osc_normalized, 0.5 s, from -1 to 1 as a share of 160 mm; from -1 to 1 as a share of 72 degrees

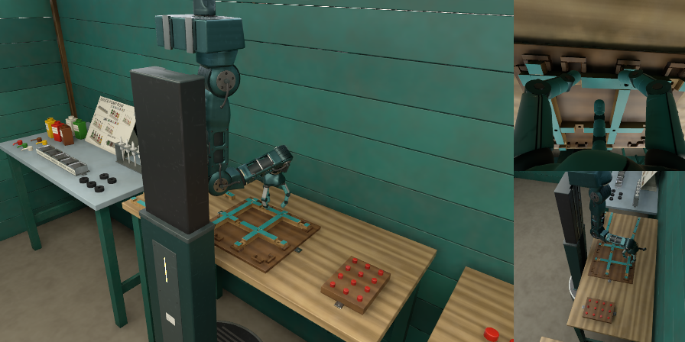R 336 -36 61, 0 -3 -100, -44 -90 3, 59, tips 0 -41 154, 35 20 154, -27 16 152. Base. Camera -753 -826 836, 71 57 -43, 63 -77 2

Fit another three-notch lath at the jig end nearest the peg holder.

[-0.447, 0.594, 0.135, 0.013, 0.020, 0.438, 0.37, 0.000, 0.053, -0.011, -0.068, -0.036, -0.006, 0.000, 0.000, 0.000, 0.000, 0.000, 0.000]
